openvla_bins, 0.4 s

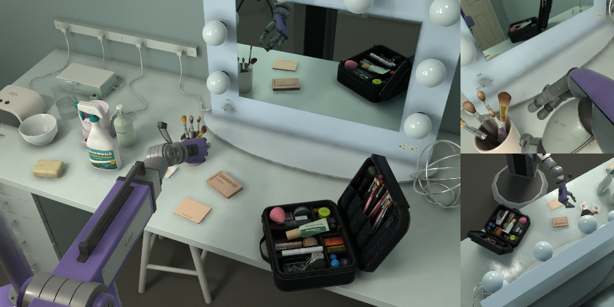R -119 -29 1723, -17 -4 98, 98 -13 17, 28, tips 15 26 122, 24 69 123, 6 69 123, -8 32 78, -18 32 70. Camera 1290, -4 -74 -67

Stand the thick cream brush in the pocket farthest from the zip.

149 127 139 165 90 128 76 128 128 128 128 128 128 128 128 128 128 128 128 128 128 128
